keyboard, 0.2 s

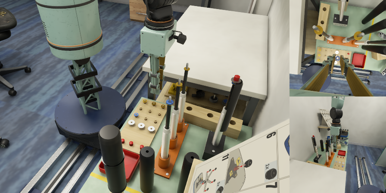R 46 522 666, 0 100 0, -39 0 -92, 21. Base. Camera 799, 0 65 76, 100 0 0

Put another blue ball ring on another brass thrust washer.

> d9 r41 s17 x8
